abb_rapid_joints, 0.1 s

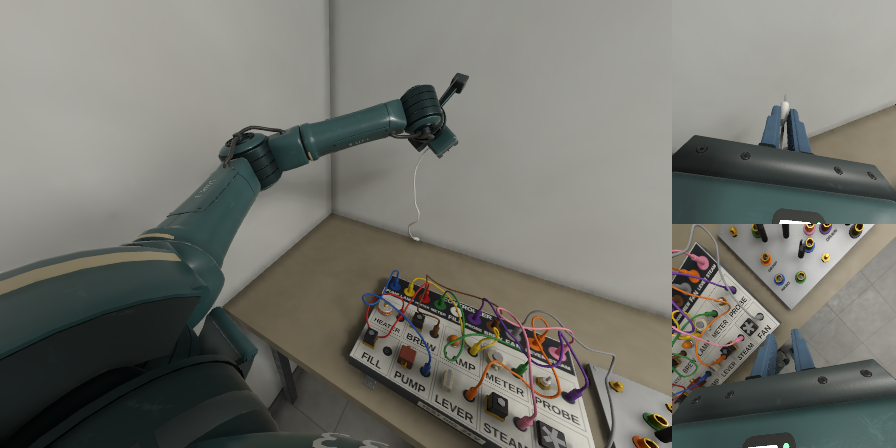R joints 115 61 -112 139 -97 83 -79, 349 -228 186, 24 -10 -97, -40 -92 -1, 22. L joints 98 41 -81 85 -136 63 22, 700 235 393, 90 7 -43, -18 -84 -51, 11. Torso joints 442. Base. Head 40 34. Camera 97 57 538, 63 53 -56, 64 -76 0
T_ROB_R: MoveAbsJ [114.9,60.7,-111.9,139.0,-97.0,83.4,-79.1], vmax, fine, tool0;
T_ROB_R: g_MoveTo 21.7;
T_ROB_L: MoveAbsJ [98.1,40.5,-81.1,85.2,-136.0,62.9,21.7], vmax, fine, tool0;
T_ROB_L: g_MoveTo 10.7;
Set_torso [441.6];
Set_base [0.0,0.0,0.0];
Set_head [40.1,34.4];

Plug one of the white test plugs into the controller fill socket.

T_ROB_R: MoveAbsJ [114.7,60.7,-112.1,139.0,-97.4,83.3,-79.0], vmax, fine, tool0;
T_ROB_L: MoveAbsJ [99.1,40.2,-84.3,89.4,-132.5,65.1,7.3], vmax, fine, tool0;
T_ROB_L: g_MoveTo 0.3;
Set_torso [443.7];
